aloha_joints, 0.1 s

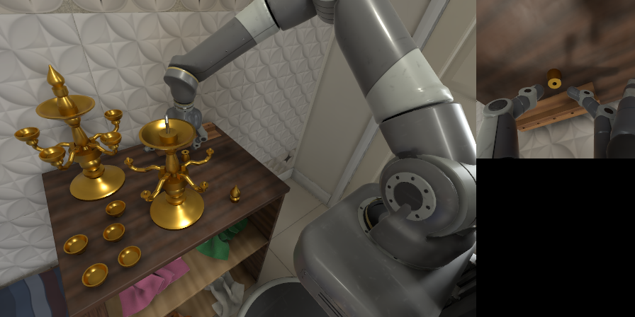R joints 18 51 44 96 -72 53 -22, 684 120 67, 21 -5 -98, 46 88 6, 41, tips 0 -33 175, 30 122 159, 0 31 178, -30 125 157. Torso joints 736. Base. Camera 57 399 571, 59 -50 -63, -59 -80 8
[0.309, 0.894, 0.760, 1.672, -1.257, 0.923, -0.393, 0.27, 0.000, -0.033, 0.175, 0.030, 0.122, 0.159, 0.000, 0.031, 0.178, -0.030, 0.125, 0.157, 0.736, 0.000, 0.000, 0.000]

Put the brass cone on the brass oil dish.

[0.291, 0.926, 0.732, 1.669, -1.276, 0.889, -0.360, 0.27, 0.000, -0.033, 0.176, 0.030, 0.126, 0.156, 0.000, 0.031, 0.178, -0.030, 0.124, 0.157, 0.736, 0.000, 0.000, 0.000]
